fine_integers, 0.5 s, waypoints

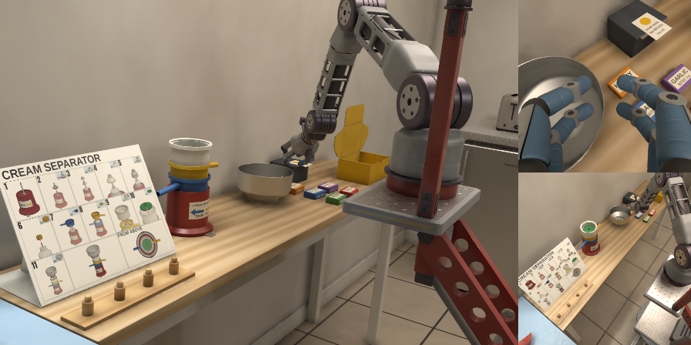R 743 -486 148, 58 -49 -65, -65 -76 0, 28, tips 18 -22 147, 18 22 147, -18 22 146, -18 -22 146. Base. Camera -212 1382 624, 49 -84 -25, -85 -52 8
74334,-48635,14788,24640,-9035,11314,2775,1826,-2186,14685,1842,2188,14683,-1842,2187,14639,-1842,-2205,14638,0,0,0

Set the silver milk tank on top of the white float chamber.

74584,-48462,8969,24636,-9028,11311,2755,1825,-2195,14684,1842,2198,14678,-1842,2197,14634,-1842,-2216,14633,0,-8,-1
